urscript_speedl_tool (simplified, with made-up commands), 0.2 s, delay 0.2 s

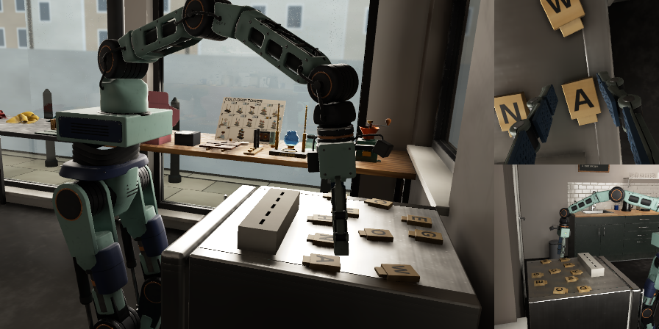R 186 294 722, 13 99 -3, -17 0 -98, 54. Base. Camera 1205, 1 22 98, 100 -4 0

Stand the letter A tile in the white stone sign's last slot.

speedl(in_tool([-0.005, 0.000, 0.019, 0.00, 0.00, 0.00]), a=5)
rq_move(155)
set_base([0.000, 0.000, 0.00])
